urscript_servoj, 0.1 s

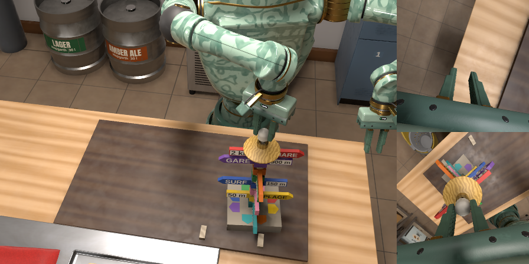R joints 128 9 -107 57 -100 117 -136, 584 -81 1123, 0 0 -100, -62 -78 0, 27. L joints 108 65 -107 122 94 -80 76, 492 280 916, 34 -5 -94, -14 -99 0, 24. Torso joints 272. Base. Camera 1270 -294 1890, -67 6 -74, 9 100 -1
servoj([2.2371, 0.1655, -1.8639, 0.9982, -1.7459, 2.0476, -2.3732]) # right
rq_move(193) # right
servoj([1.8858, 1.1302, -1.8651, 2.1349, 1.6321, -1.3889, 1.3323]) # left
rq_move(200) # left
set_torso([0.272])
set_base([0.000, 0.000, 0.0000])

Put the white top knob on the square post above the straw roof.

servoj([2.2282, 0.1674, -1.8621, 1.0041, -1.7473, 2.0371, -2.3634]) # right
rq_move(205) # right
set_base([0.000, 0.000, -0.0001])
